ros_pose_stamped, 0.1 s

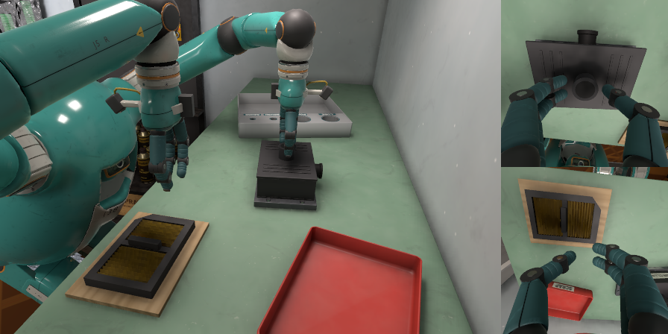R 383 -211 137, 1 0 -100, -9 100 0, 24, tips 0 -21 145, 12 20 146, -12 20 146. L 559 26 104, 1 0 -100, 9 -100 0, 52, tips 0 35 145, 12 -33 146, -12 -33 146. Base. Camera 587 -649 402, -14 87 -47, 99 17 1
right_pose: {position: {x: 0.3833, y: -0.2108, z: 0.1371}, orientation: {x: -0.045, y: 0.999, z: -0.001, w: 0.003}}
right_gripper: {position: 0.0239}
right_thumb: {thumb_x: 0.0000, thumb_y: -0.0214, thumb_z: 0.1454}
right_index: {index_x: 0.0115, index_y: 0.0196, index_z: 0.1464}
right_middle: {middle_x: -0.0115, middle_y: 0.0196, middle_z: 0.1464}
left_pose: {position: {x: 0.5591, y: 0.0256, z: 0.1039}, orientation: {x: 0.999, y: 0.044, z: 0.003, w: 0.001}}
left_gripper: {position: 0.0516}
left_thumb: {thumb_x: 0.0000, thumb_y: 0.0352, thumb_z: 0.1453}
left_index: {index_x: 0.0115, index_y: -0.0335, index_z: 0.1465}
left_middle: {middle_x: -0.0115, middle_y: -0.0335, middle_z: 0.1465}
base: {forward: 0.0000, left: 0.0000, turn_left: 0.000}

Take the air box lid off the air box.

right_pose: {position: {x: 0.3833, y: -0.2109, z: 0.1373}, orientation: {x: -0.045, y: 0.999, z: -0.001, w: 0.003}}
right_gripper: {position: 0.0254}
right_thumb: {thumb_x: 0.0000, thumb_y: -0.0218, thumb_z: 0.1459}
right_index: {index_x: 0.0115, index_y: 0.0209, index_z: 0.1469}
right_middle: {middle_x: -0.0115, middle_y: 0.0209, middle_z: 0.1469}
left_pose: {position: {x: 0.5591, y: 0.0256, z: 0.0889}, orientation: {x: 0.999, y: 0.044, z: 0.003, w: 0.001}}
left_gripper: {position: 0.0518}
left_thumb: {thumb_x: 0.0000, thumb_y: 0.0352, thumb_z: 0.1454}
left_index: {index_x: 0.0115, index_y: -0.0338, index_z: 0.1465}
left_middle: {middle_x: -0.0115, middle_y: -0.0338, middle_z: 0.1465}
